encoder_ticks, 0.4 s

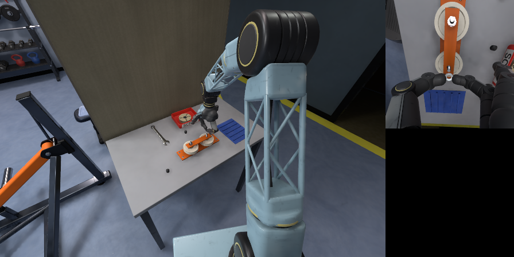R joints 5 30 7 105 -5 46 -21, 703 0 112, 0 0 -100, 90 43 -1, 11, tips 0 -20 158, 30 104 172, 0 15 160, -30 100 173. Torso joints 482. Camera 21 191 788, 72 -11 -69, -15 -99 0
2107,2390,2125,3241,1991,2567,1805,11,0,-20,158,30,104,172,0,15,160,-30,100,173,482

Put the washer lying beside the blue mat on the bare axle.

2107,2394,2125,3242,1992,2564,1804,0,0,-16,156,30,101,173,0,10,157,-30,100,173,482
